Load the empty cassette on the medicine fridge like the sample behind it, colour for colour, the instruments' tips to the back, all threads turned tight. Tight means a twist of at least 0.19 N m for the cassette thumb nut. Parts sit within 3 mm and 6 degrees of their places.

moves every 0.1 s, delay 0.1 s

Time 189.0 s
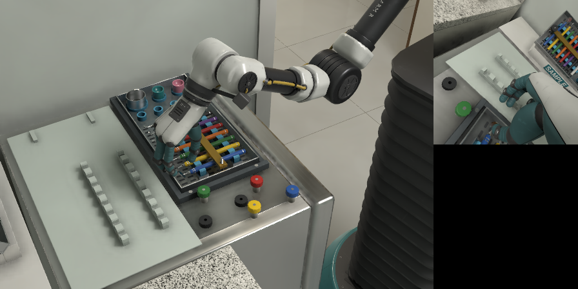C542 R481708460500600500429500430036t515521625i524573625m507573625r490540566l479539560e562688511

R521499456499483500500
R516506467500487500500
R512513478500491500500
R506516489
R502515497
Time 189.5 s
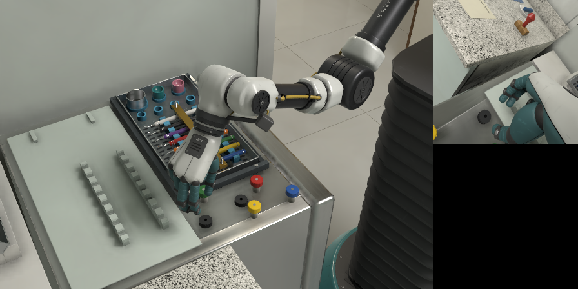C542 R489712442500600500448500414036t515521625i524573625m507573625r490540566l479539560e565685503

R501509500500500500500
hold
hold
hold
R504506501
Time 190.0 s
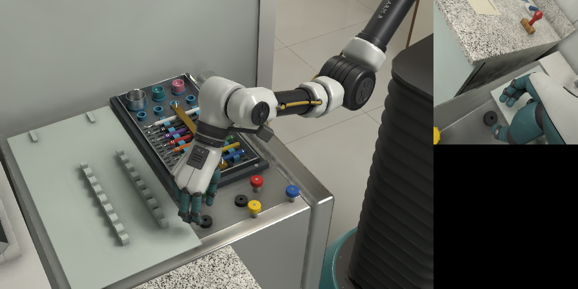C542 R489715442500600500448500414036t515521625i524573625m507573625r490540566l479539560e565685504

R506515501499500500500t500506500i500495500m500495500
R505518501
R502515500t500506500i500495500m500495500
R501508500t500505500i500495500m500495500
R502503500t500505500i500495500m500495500
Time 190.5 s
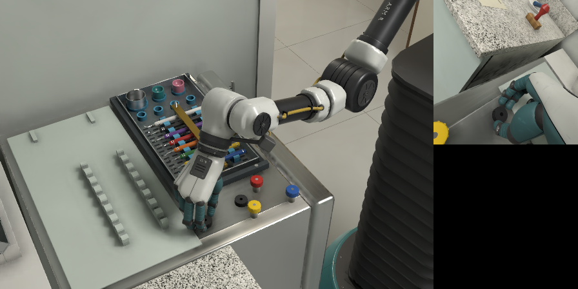C542 R490723442500600499448500414023t515528625i524566626m507566625r490540566l479539560e567688505

Rt500505500i500494500m500495500
Rt500500499i500494500m499500500
Rt500503499i500499500m500499500
Rt500508498i499498499m500497499r500500499l500500499
R501498500t501513497i499497498m500495498r500500497l500500497
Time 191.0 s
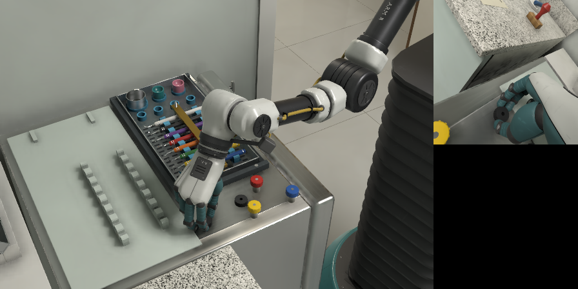C542 R490723442500600499448500414019t515529625i524562626m507564626r490540566l479539560e567688505

R501490500t501515496i499495498m500494497
R501481500t501511497m500495498r500500497l501500497
R501472500t500509498i499496499r500500497
R501469502500499500500r500500497l500500498
R500470509500496500500r500500497l500500498
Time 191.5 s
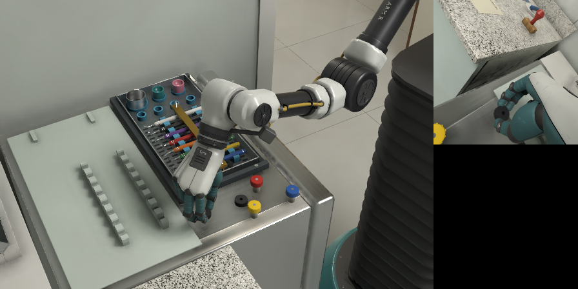C542 R490714442500600499449499414018t515530625i524563625m507564625r490540561l479539555e566686504

R498476518500493500500t501509498r500500497l500500498
R494486531500490500500
R492494541500486500500r500501498l500501498
R490498550500482500500t501510497i499495499
R489498556500480500500
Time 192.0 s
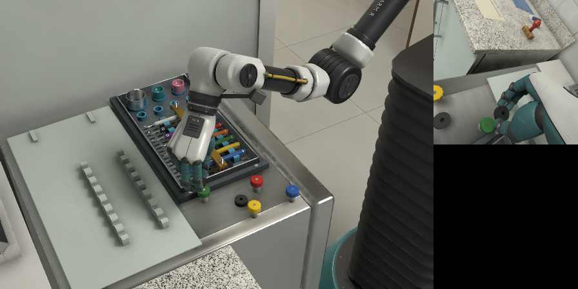C542 R486708460500600499469499405018t515530625i524563625m507564625r491541558l479540552e557688518

R488498560500478500500t500511497m499494498r499501499l500501499
R489498560500478500500t500512497i499494498
R488498562500478499500l500501499
R488499562500478499500t501510497i500495498r500501499
R487498562499478500500t501512497
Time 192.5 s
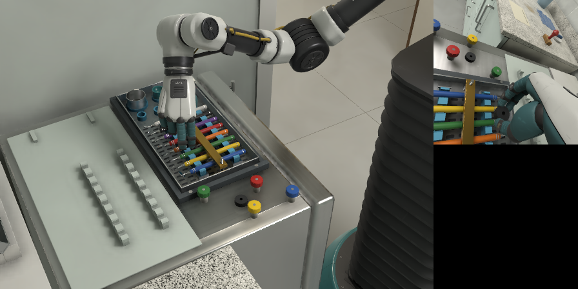C542 R479708492500600500508500400018t515530625i524562625m506564625r490542557l478542551e544682544

R488498560499478500500t501510497r500501499
R490497555500480500500t501509498i499496499m500495498r500501499
R492498548500483500500
R493498540500485500500
R495498531500488500500
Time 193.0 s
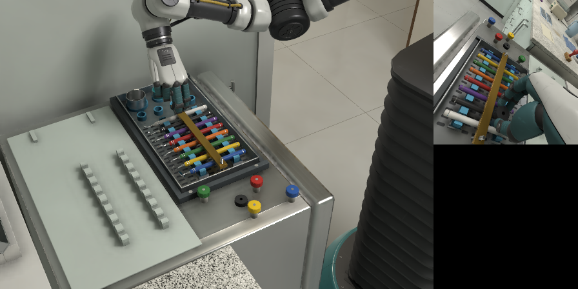C542 R473708520501600498541498409018t515530625i524563625m506564625r490543556l478542551e536670554

R497500521501492500500t500510497
R500503512501496500500t500509498
hold
R502499501
hold
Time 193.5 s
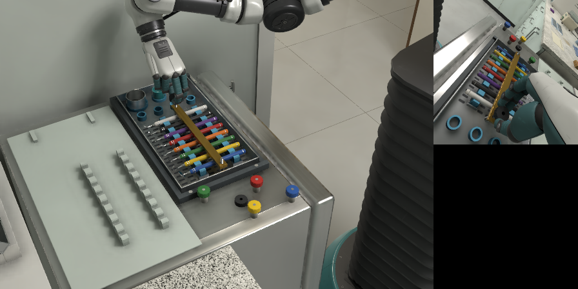C542 R471709526501600499548498412018t515530625i524562625m506564625r490543556l478542551e534666553

hold
R503499499
R503500500500499501500
R503500500
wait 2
R503501500500501500500
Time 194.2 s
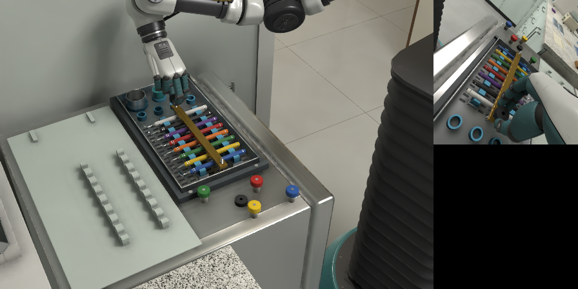C542 R471710526500600499549499413018t515530625i524562625m506564625r490543556l478542551e535667554

R503505500
hold
R502500500
hold
hold
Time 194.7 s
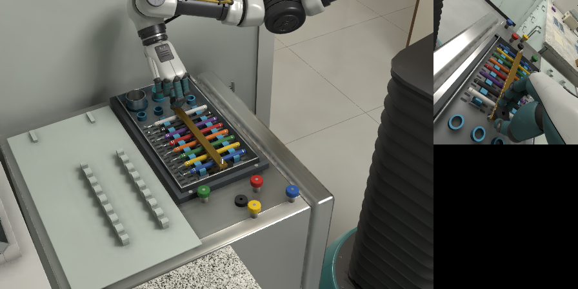C542 R471712526500600499548499413018t515530625i524562625m506564625r490543556l478542551e535667554

R502501500
R501504500
R501503500500502500500
R502499500500506500500
R502499501500517500500t500510497i499495499
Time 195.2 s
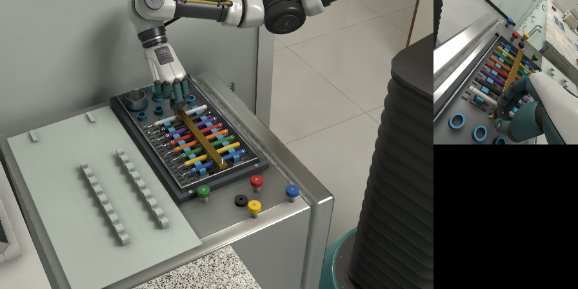C542 R471713526501600499547499412018t515530625i524563625m506564625r490543556l478542551e535668554

R501499501500529500500t500511497m500494498
R502499501500536500500t500512496i499494498
R502499500500540501500t500511497i499493498m500493498
R502499500500544501500
R502499499500546500500t501511497
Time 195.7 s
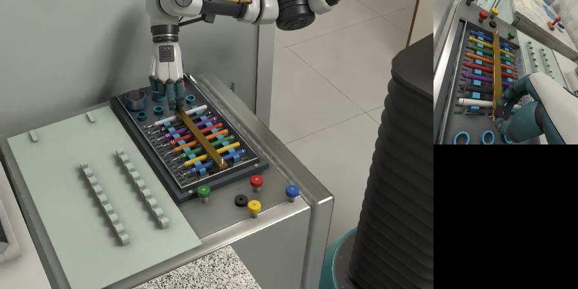C542 R472713526500600500491499400017t514531624i524563625m506565625r490543556l478542551e547678577

R502499499499546500500
R502499499499546501500
R502499499500546501500
R502499498500548500500
R501499498500550500500
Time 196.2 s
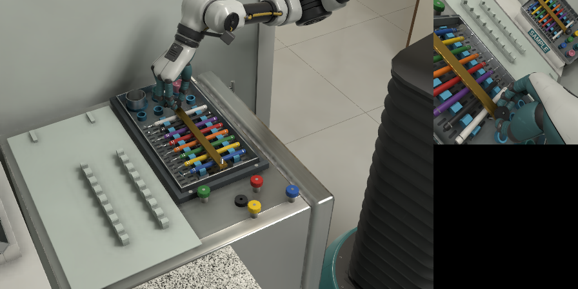C542 R472713526499600499420499440017t514531624i524562625m506565626r490543556l478542551e558687581

R501498499500552500500t503511497m500492497
R501499499501554500500
R501499499501556500500
R501498499501557500500
R501499499501557499500
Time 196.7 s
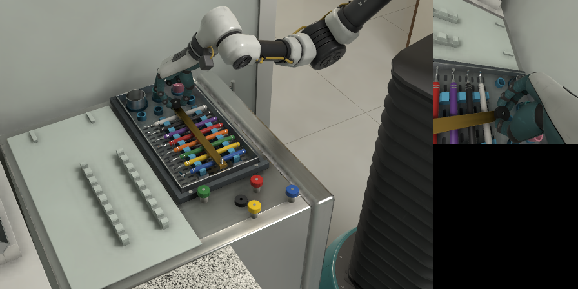C542 R472713526498600499405499532017t514531624i524562625m507564625r490543556l478542551e560698549

R501499498501556499500
R501498498501555499500
R501498499501545500500
R502498499501528500500t504512497
R502498499501513500500
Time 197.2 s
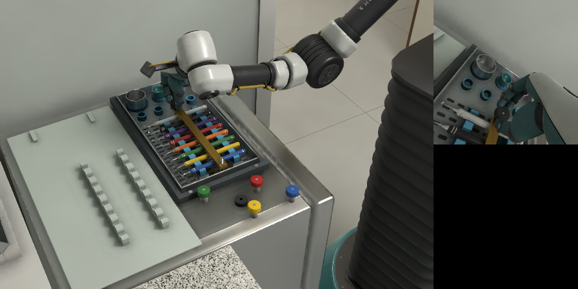C542 R471713525499600501466499594017t514531624i524562625m507565625r490543556l478542551e552688529

R502498499500505499500
hold
hold
R501498500501498500500t502508498i499496499m499495498
R501498501502493501500t500502500i500499500m500498500
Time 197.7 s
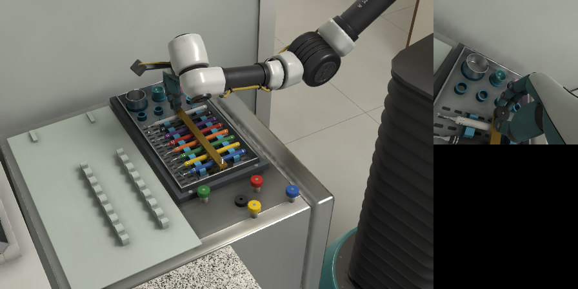C542 R471713525500600501473499596017t515531624i524562625m507564625r490543556l478542551e551686528

R501498501502474501500t500499500i500501500m500501500
R501499501501455501500t500497500i500504500m501504500
R502499501500446500500
R502498502500444500500m500502500
R502497501500443500500m500499500
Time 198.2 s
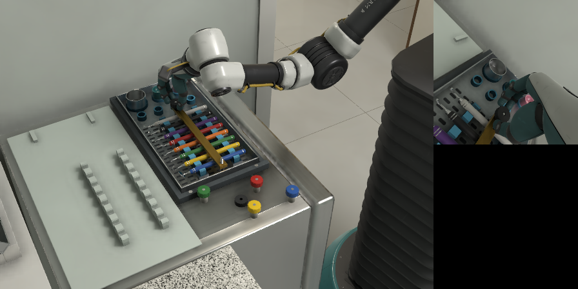C542 R471713526498600502420497560025t516527625i524566626m507568625r490543556l478542551e560698545

R502498500500443501500m500499500
R501498499499444500500
R501498499499446500500
R501497500499448500500
R502497500499451500500
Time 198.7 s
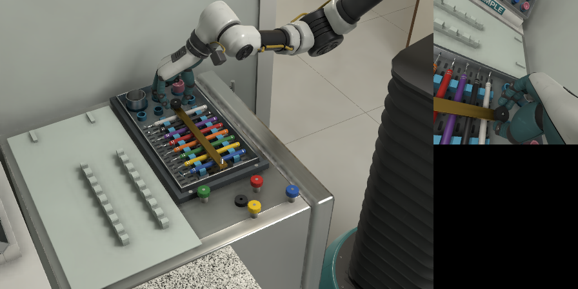C542 R471714526497600500407497464025t516527625i524566626m507567625r490543556l478542551e559689579

R501497500499455500500
R501498500499456499500
R500497500499456499500r500498502l500499501
R500497501499456500500m499500500r500498506l501498505
R500498500499455500500r500500505l500499504
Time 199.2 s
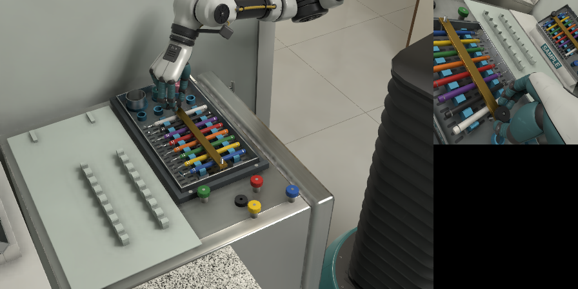C542 R472713526499600498463497407025t516527625i524566626m507567625r490541557l478541552e549678581

R501498500500457500500r500499503l500499502
R501498499500460500500r500500502l501498503
R501498499500463500500r500500502
R502498499500468500500t499506500i499494500m500495500r500500505l501500504
R503497500500476501500
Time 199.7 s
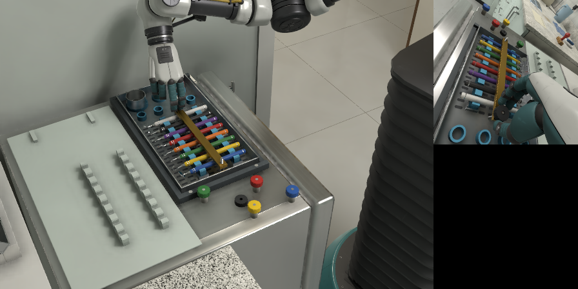C542 R471714526502600496534496406025t516527625i524566626m506567625r490541563l479538557e536669557

R503498500501485501500t499501500i500494500m500494500
R502498500501496500500i500499500m500494500
R502498500501506500500t500509498i499496499m500498499r500500499
R501499502501519501500t500517496i499494498m500497498r500500497l500500498
R501499501500528501500t501519495i499493498m500496497
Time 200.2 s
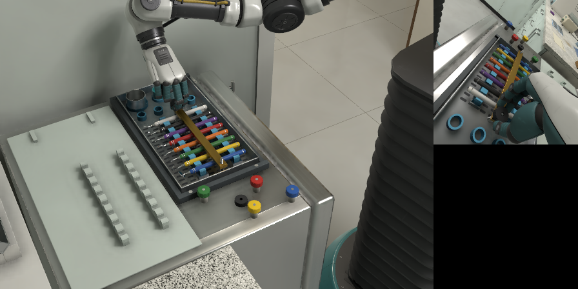C542 R471714526502600497545497411019t516528625i524562626m506562626r490541566l479539560e536669556

R502498501500532500500t501516495m500494497r500500497l501500497
R502498500500536500500t502516495i498492497m500492496r500500497
R501498499500541500500t503517495i498490497m499491496r500500497l501500497
R502498499500544501500t503518495r500500497
R502498499499544501500r500500497l500500498
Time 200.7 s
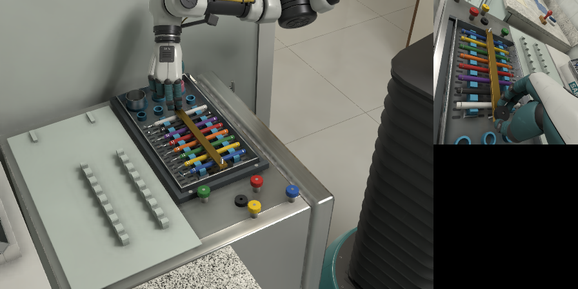C542 R471714526500600498481498402017t515530625i524562626m506563625r490540561l479539555e549678580

R502498499499544501500l500500498
R501498499499544500500r500501497l500501498
R501498499500546500500
R501498499500547500500
R501498499500549500500r499501499l500501499
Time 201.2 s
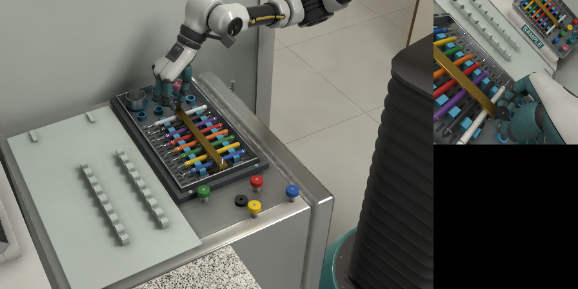C542 R472714526497600498416497446017t514530625i524561626m506563625r491541557l479540552e559688581

R500498499500552500500
R500498499501555500500
R500498500501556499500t504519494m500492497r500501499l500501499
R501498500501557499500
R501498499501557499500
